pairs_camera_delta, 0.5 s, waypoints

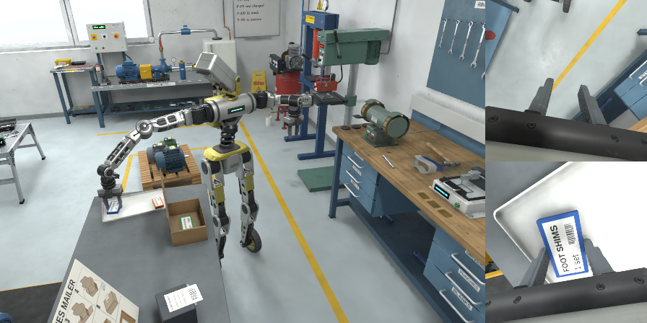R -662 232 1754, 3 89 46, 99 -7 8, 55. L 295 -152 1985, 3 89 46, 82 -28 49, 40. Base. Camera 1007, -3 -89 -46

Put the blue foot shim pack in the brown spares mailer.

R: position x=+8 y=-68 z=-33 rotation rx=+0.1 ry=+0.0 rz=+0.0 grip=-8 | base forward=+0 left=+0 turn_left=+0.0
